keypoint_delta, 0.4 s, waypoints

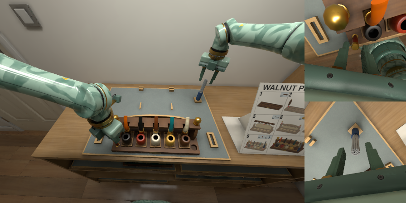R 274 340 466, 0 100 0, 85 0 -53, 41. L -148 405 188, 0 100 0, 85 0 -53, 26. Base. Camera 506, 0 73 68, 100 0 0

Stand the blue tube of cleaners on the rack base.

R499555500501499501501499501 L501487501 B500500500
